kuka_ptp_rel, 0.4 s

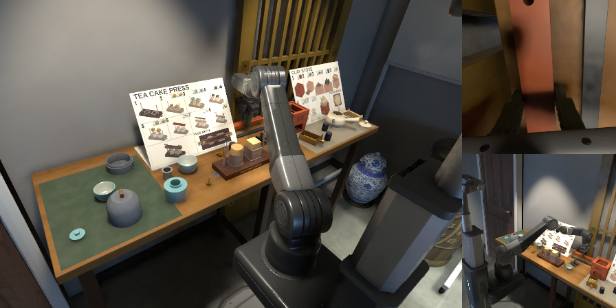R joints 24 66 35 3 73 -115, 719 -348 831, 12 0 -99, -99 -1 -12, 36. Torso joints 378. Base. Camera -210 476 1472, 64 -52 -56, -59 -81 7

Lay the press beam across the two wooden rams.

PTP_REL {A1 1.61, A2 -4.79, A3 -2.18, A4 0.09, A5 7.04, A6 -1.26}
GRIP(0.0)
